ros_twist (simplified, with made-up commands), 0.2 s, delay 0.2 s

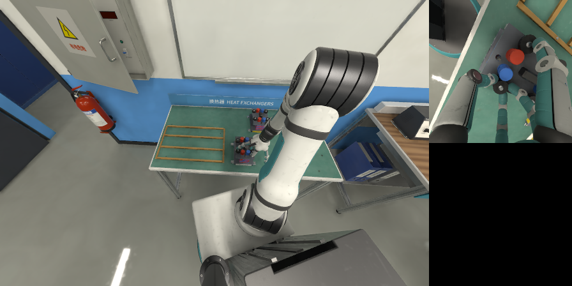R 387 -183 97, 12 13 -98, 74 -67 0, 26, tips 0 -21 146, 89 -29 145, 16 14 147, -8 20 146, -90 -29 145. Base. Camera 11 166 828, 56 -16 -82, -27 -96 0

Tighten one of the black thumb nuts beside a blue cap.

twist: {linear: {x: 0.002, y: 0.002, z: 0.055}, angular: {x: 0.00, y: 0.00, z: 0.00}}
gripper: {position: 0.036}
thumb: {thumb_x: 0.000, thumb_y: -0.028, thumb_z: 0.004}
index: {index_x: 0.042, index_y: -0.016, index_z: -0.021}
middle: {middle_x: 0.014, middle_y: 0.034, middle_z: 0.004}
ring: {ring_x: -0.021, ring_y: 0.017, ring_z: 0.007}
little: {little_x: -0.040, little_y: -0.016, little_z: -0.020}
cmd_vel: {linear: {x: 0.000, y: 0.000}, angular: {z: 0.00}}
